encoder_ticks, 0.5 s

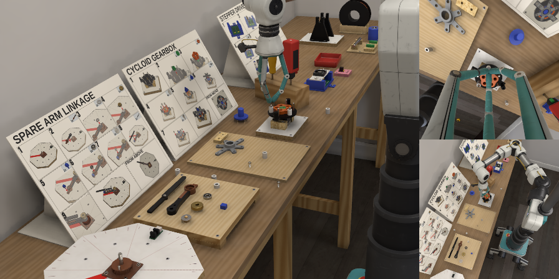R joints 88 53 -89 113 -94 89 -32, 444 -169 96, 0 0 -100, 3 -100 0, 1, tips 0 -7 200, 5 3 200, -6 3 200. Torso joints 339. Camera -207 1316 770, 46 -77 -44, -87 -48 -6
3049,2647,1041,3329,979,3064,1685,1,0,-7,200,5,3,200,-6,3,200,339

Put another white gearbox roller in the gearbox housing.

3038,2650,1038,3324,975,3053,1678,0,0,-1,198,-3,-2,197,2,-1,197,339
